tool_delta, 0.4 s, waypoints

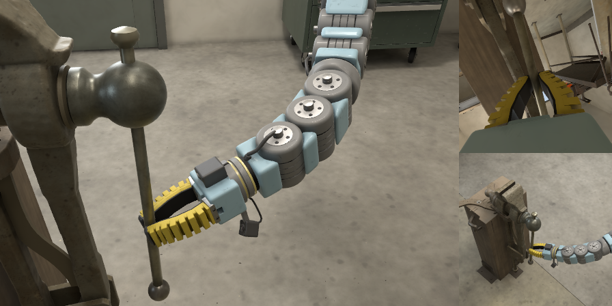R -111 441 404, -86 25 -45, 43 -12 -90, 12. Base. Camera 977, 0 60 80, 100 0 0

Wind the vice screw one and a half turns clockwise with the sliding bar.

R506517509496498507494 B500500500
